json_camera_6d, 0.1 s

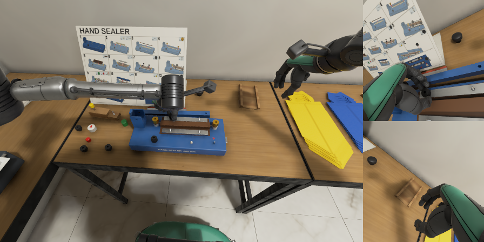R 315 -99 480, 1 61 79, 5 -79 61, 31, tips 15 24 124, 23 69 125, 6 70 125, -10 40 66, -21 39 60. L -33 -24 551, 3 61 79, 31 75 -58, 20, tips 15 -29 124, 24 -64 126, 6 -64 125, -10 -40 66, -21 -39 60. Base. Head 4 43. Camera 494, -1 -62 -79
{"right": {"position": [0.315, -0.099, 0.480], "rotation": [-0.998, -0.037, 0.042, 0.055, -0.790, 0.611], "gripper": 0.031, "thumb": [0.015, 0.024, 0.124], "index": [0.023, 0.069, 0.125], "middle": [0.006, 0.070, 0.125], "ring": [-0.010, 0.040, 0.066], "little": [-0.021, 0.039, 0.060]}, "left": {"position": [-0.033, -0.024, 0.551], "rotation": [0.949, -0.264, 0.172, 0.314, 0.748, -0.584], "gripper": 0.020, "thumb": [0.015, -0.029, 0.124], "index": [0.024, -0.064, 0.126], "middle": [0.006, -0.064, 0.125], "ring": [-0.010, -0.040, 0.066], "little": [-0.021, -0.039, 0.060]}, "base": [0.000, 0.000, 0.000], "head": [0.077, 0.746]}

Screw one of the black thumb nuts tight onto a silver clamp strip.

{"right": {"position": [0.315, -0.099, 0.480], "rotation": [-0.998, -0.037, 0.041, 0.055, -0.790, 0.611], "gripper": 0.031, "thumb": [0.015, 0.023, 0.124], "index": [0.023, 0.070, 0.125], "middle": [0.006, 0.070, 0.125], "ring": [-0.010, 0.040, 0.066], "little": [-0.021, 0.039, 0.060]}, "left": {"position": [-0.033, -0.024, 0.551], "rotation": [0.984, -0.151, 0.097, 0.179, 0.773, -0.609], "gripper": 0.012, "thumb": [0.015, -0.033, 0.124], "index": [0.024, -0.059, 0.126], "middle": [0.006, -0.059, 0.125], "ring": [-0.010, -0.040, 0.066], "little": [-0.021, -0.039, 0.060]}, "base": [0.000, 0.000, 0.000], "head": [0.077, 0.745]}
